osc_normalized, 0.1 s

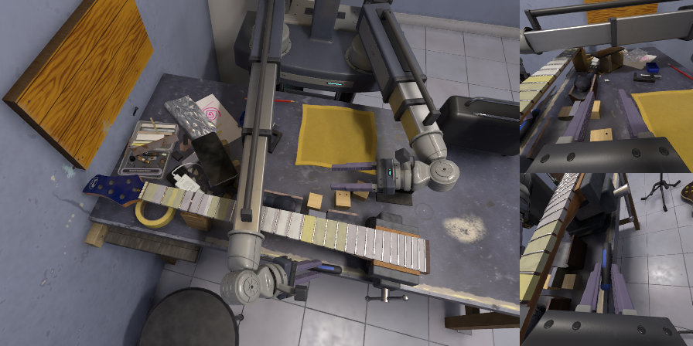R 782 93 29, -42 66 -62, 84 3 -54, 18. L 558 106 104, 5 -95 -31, -100 -5 0, 45. Camera 956 -4 797, -47 -11 -88, -22 98 0

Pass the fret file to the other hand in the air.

[-0.001, 0.001, 0.020, 0.000, 0.000, 0.000, 1.00, -0.002, -0.002, 0.022, 0.000, 0.000, 0.000, -0.13]
